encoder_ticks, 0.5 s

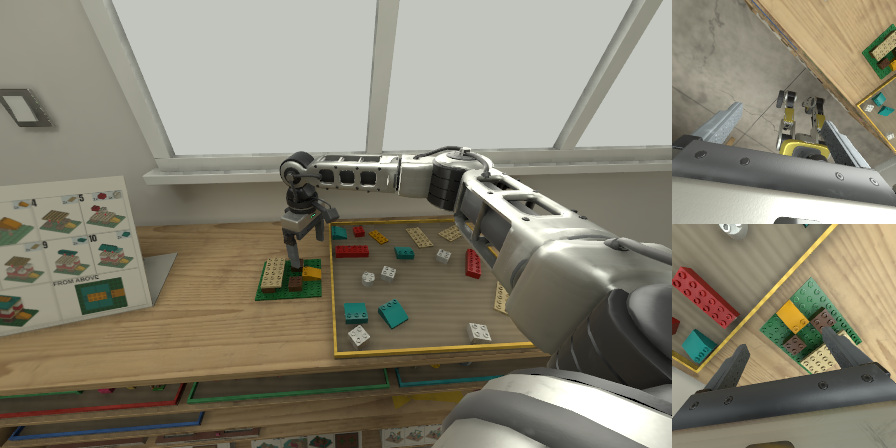R joints 86 40 -91 82 -92 88 12, 513 -224 80, -2 -1 -100, -49 87 0, 102. L joints -12 141 44 101 144 -97 41, 338 221 397, 0 0 -100, 0 -100 0, 110. Torso joints 388. Base. Head -33 35. Camera 114 -48 459, 69 -45 -57, -54 -84 0
3032,2502,1015,2976,1003,3051,2187,102,1909,3656,2547,3195,3683,945,2512,110,388,0,0,2048,1672,2446

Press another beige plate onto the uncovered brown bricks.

3018,2637,1030,2994,1029,3067,2486,102,1910,3656,2547,3196,3683,945,2512,110,388,0,0,2048,1673,2446
